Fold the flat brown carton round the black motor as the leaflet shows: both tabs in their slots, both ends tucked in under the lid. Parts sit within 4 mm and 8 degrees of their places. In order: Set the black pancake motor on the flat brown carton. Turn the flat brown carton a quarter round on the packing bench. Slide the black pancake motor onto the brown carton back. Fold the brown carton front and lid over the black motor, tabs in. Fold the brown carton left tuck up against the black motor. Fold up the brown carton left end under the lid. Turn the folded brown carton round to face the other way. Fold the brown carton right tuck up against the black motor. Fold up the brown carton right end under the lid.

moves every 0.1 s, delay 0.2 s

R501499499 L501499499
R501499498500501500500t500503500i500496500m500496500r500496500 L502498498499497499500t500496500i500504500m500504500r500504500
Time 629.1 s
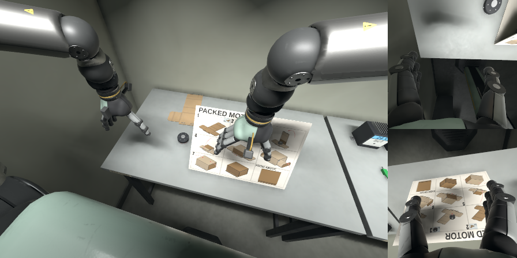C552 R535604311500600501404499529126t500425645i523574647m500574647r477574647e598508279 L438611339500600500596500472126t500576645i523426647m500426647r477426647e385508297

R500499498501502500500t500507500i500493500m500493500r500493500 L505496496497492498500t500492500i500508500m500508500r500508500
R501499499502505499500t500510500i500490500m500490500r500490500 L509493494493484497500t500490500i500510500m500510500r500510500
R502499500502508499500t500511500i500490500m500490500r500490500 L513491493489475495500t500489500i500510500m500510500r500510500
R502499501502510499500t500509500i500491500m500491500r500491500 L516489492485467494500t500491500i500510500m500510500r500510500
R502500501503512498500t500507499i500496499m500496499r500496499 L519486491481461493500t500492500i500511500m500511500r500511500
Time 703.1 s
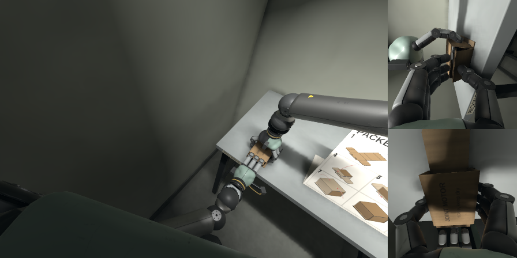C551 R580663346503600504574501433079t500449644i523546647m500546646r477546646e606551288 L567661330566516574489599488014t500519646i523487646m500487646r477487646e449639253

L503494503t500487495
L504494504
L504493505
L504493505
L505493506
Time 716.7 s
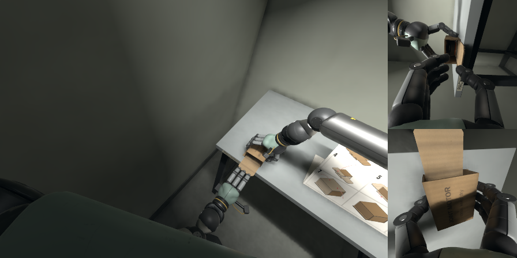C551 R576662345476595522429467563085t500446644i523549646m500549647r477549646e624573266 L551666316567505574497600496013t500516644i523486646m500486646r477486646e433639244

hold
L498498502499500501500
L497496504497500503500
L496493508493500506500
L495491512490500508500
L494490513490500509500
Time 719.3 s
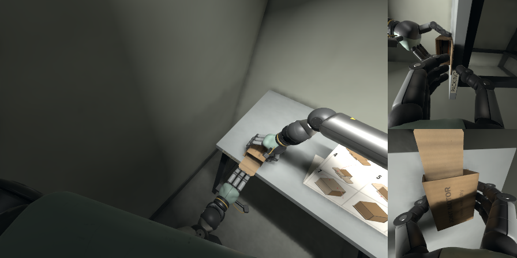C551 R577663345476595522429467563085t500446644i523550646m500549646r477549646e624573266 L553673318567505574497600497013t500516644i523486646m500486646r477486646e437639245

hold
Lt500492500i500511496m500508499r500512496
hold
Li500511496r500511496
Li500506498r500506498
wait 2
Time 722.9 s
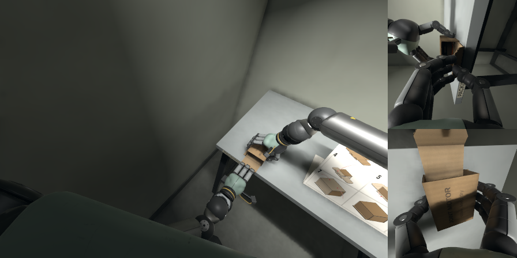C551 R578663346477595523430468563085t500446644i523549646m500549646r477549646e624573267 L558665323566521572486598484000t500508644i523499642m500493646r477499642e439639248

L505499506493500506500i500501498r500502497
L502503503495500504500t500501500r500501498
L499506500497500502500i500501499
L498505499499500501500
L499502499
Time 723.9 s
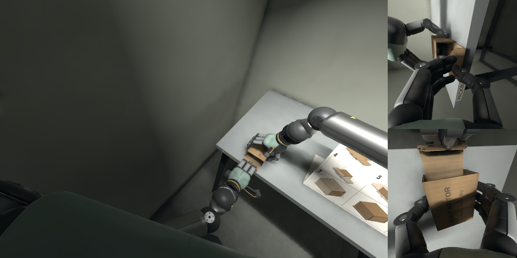C551 R577662346477595522429468563085t500446644i523549647m500549646r477549646e624573266 L560666326563536569476593473000t500508644i523499642m500492646r477500641e443639249

Lm500511495
hold
hold
R498502499 L500500501
R497505498500500501500 L501499502499500501500
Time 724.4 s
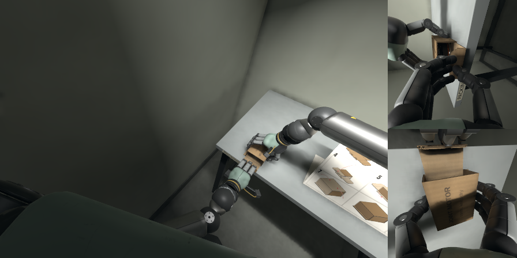C551 R577662346477595522429468563085t500446644i523549647m500549646r477549646e624573266 L560666325563536569476593473000t500509644i523499642m500493645r477500641e443639249

R497506497 L501501501
L499505499500500500500
L498508497501500499500
L496510496502500498500t500499499m500501500
hold
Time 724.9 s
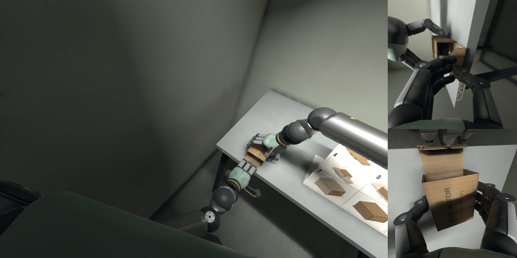C551 R577663346477595523430468563085t500446644i523549646m500549646r477549646e624573266 L560666326563536569476593473000t500509645i523499642m500493646r477500641e443639249

L498506498
L499503499t500499500m500507498
Lm500506498
Lm500505498
R499499500500500500500 L499499500500500500500m500505499
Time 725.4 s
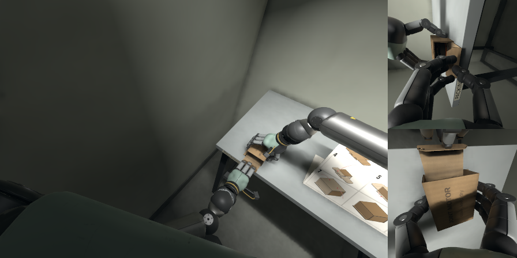C551 R577663346477595522430468563085t500446644i523549646m500549646r477549646e624573266 L559668325563534570478594475005t500508644i523499642m500485648r477500641e442639249

Lm500504499
hold
R499499499 Lm500502500
hold
hold
hold
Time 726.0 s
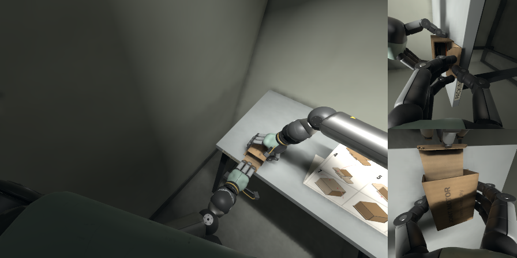C551 R577662346477595522430468563085t500446644i523549647m500549646r477549646e624573266 L559667325563534570478594475004t500508644i523499642m500486649r477500641e442639248

R498503497 L501499501499500501500
R496505496500500501500 L502499501498500502500
R496505496 L501501500499500501500
R497505496500499501500 L499503498501501499500
Lm500502500
L498501498
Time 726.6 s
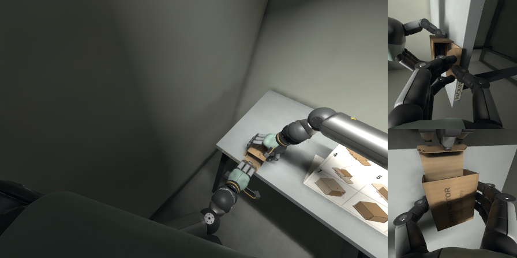C551 R577663346477595522430468563085t500446644i523549647m500549646r477549646e624573266 L560668325563536569476593474004t500508644i523499642m500486649r477500641e443639249

Lm500503499
Lm500503499
Lt500504501i500490505m500507496r500490505
L499502499499500501500t500508501i500487505m500504496r500486505
L499503499t500509500i500487504m500502495r500486504
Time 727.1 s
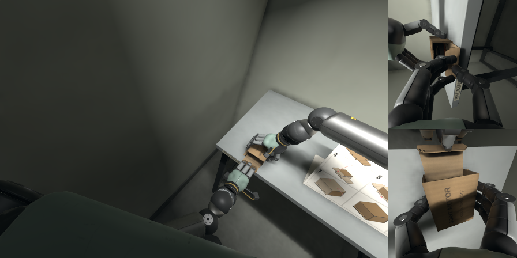C551 R577663346477595522429468563085t500446644i523549647m500549646r477549646e624573266 L559668325563534569477594475006t500508644i523499642m500484650r477500641e442639249

L499504498498500502500m500503496
Lt500504500m500505496r500496501
L500498500498500501500m500508497
L503494503i500498501m500510497
L506492506499500502500m500510497r500498501
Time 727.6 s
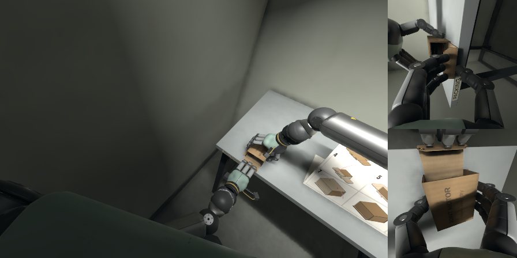C551 R577663346477595522429468563085t500446644i523549647m500549646r477549646e624573266 L559669324563537569475593473020t500516644i523486646m500479647r477485646e442639248

L506492508499500502500m500508498r500497501
L504494505m500500501r500497501
L501497502499500500500i500498500m500497502
Lm500496502
L500499502i500499500
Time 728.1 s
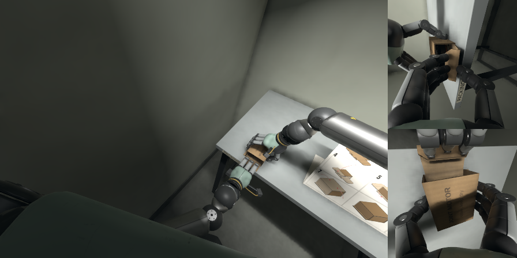C551 R577663346477595522429468563085t500446644i523549647m500549646r477549646e624573266 L561666326562540568473592471011t500517645i523485647m500489644r477485647e445639250

Lt500501500i500502500m500500501r500501500
L502498505t500496499i500503499m500501500r500502499
L505497507500500500500t500495498i500503499r500503499
Rm500484498 L507496509
L508497510m500502499
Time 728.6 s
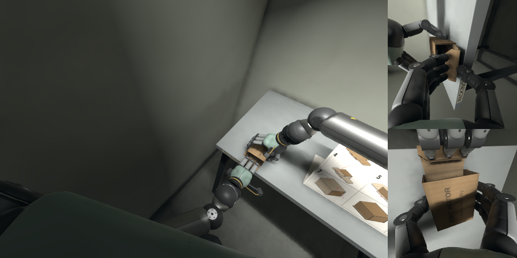C551 R577663346477595523429468563085t500446644i523549647m500549646r477549646e624573266 L562666327562540567473591470014t500517644i523485646m500485646r477485646e446639250

L506497508502500498500
L504497505504500496500t500498500i500501500
L502496503505500495500
L501495502506500495500
L500494501508500493500i500502499r500502499
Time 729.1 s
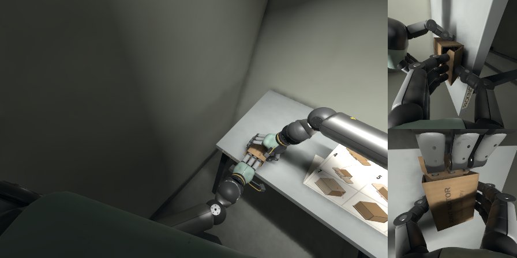C551 R577663346477595522429468563085t500446644i523549647m500549646r477549646e624573266 L565664331563536569476593473010t500514643i523486646m500486646r477486646e449639252

L498494499509500492500
L498494499508500493500t500497499
L500494500506500494500t500496499r500501500
L501495502504500496500
hold
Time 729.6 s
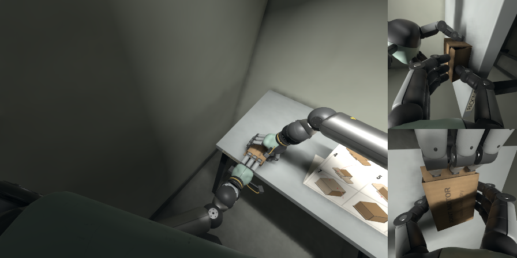C551 R577663346477595522429468563085t500446644i523549647m500549646r477549646e624573266 L565661331566519573487598486011t500515644i523487645m500487646r477487645e446639252

Lt500496499m500501500r500501500
R499498499500500500500 Lt500496498i500501500m500502500r500502500
Lt500495498i500502500
Lt500495498i500503500m500503500r500502500
Lt500495498m500503499r500502499
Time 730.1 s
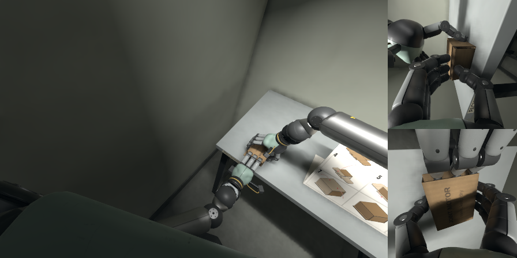C552 R577662346477595522429469563085t500446645i523549647m500549646r477549646e624573266 L566660331566516573489599488006t500512643i523488645m500488646r477489646e447639252

Lt500495498i500503499m500503499r500503499
Lt500506503i500497501m500497501r500497501
R498502499 L498500499t500508504
R497505498500500501500 Lt500510505
R497505498 L499500500t500507503
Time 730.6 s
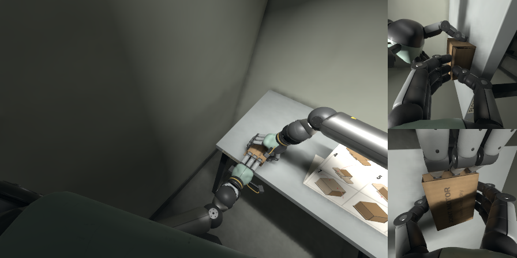C552 R577662346477595522429468563085t500446645i523549647m500549646r477549646e624573266 L566660331566516573489599488002t500509643i523490645m500489645r477490645e447639252

R497505498 L501499501t500501500
L502499502
L502499503
L502498503t500498499
Rt500532498i500484500r500484500 L502498503
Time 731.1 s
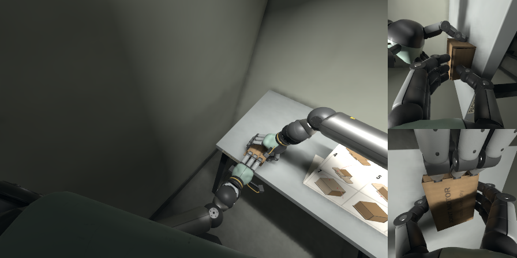C551 R577663346477595522429468563085t500446644i523549647m500549646r477549646e624574266 L566661332566516573489599488012t500516645i523487646m500487646r477487646e447639253

L503498504501500499500
L503498504t500498499
L502497503
hold
hold
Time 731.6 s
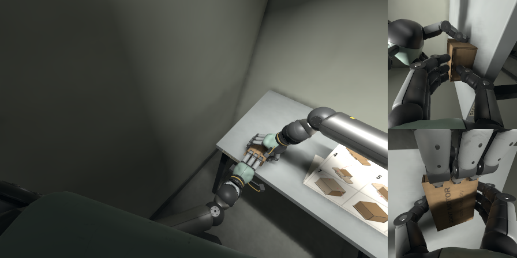C551 R577663346477595522429468563085t500446645i523549647m500549646r477549646e624574267 L567661333566516573489599488011t500516645i523487646m500487646r477487646e448639254

Lt500498500
L500499502t500498500
hold
Lt500498500
L500498502
hold
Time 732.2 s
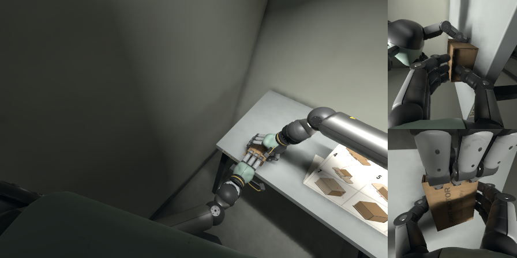C551 R577663346477595522429468563085t500446645i523549647m500549646r477549646e624573267 L567660333567516573489599488010t500515645i523487646m500487646r477487646e449639254

Lt500498500
hold
L499499501
L498499499
L495498496t500499500
L490498490t500501500
L485498485
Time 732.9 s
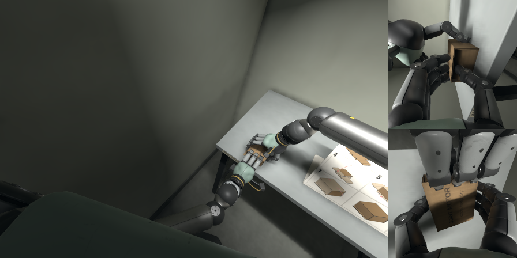C551 R577663346477595522429468563085t500446645i523549647m500549646r477549646e624573267 L567660333567515573490599489009t500514645i523487646m500487646r477487646e449639254

L481497480
L478496476
L477496474
L477496475
L481496481
